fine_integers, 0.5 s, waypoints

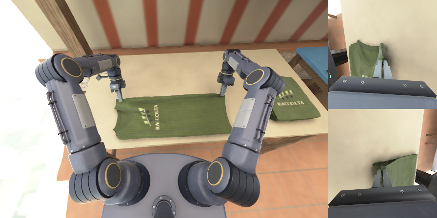R 552 -361 79, -42 -3 -91, -90 -7 42, 4. L 505 268 79, -42 -3 -91, 91 6 -42, 4. Base. Camera 42 0 731, 52 0 -86, 1 -100 0
55202,-36116,7852,20480,-19019,-4263,448,50494,26754,7907,-19205,-20533,4511,401,0,0,0

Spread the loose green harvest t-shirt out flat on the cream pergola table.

57202,-36101,6352,20469,-18999,-4264,416,52494,26768,5907,-19218,-20547,4464,564,-1,0,0
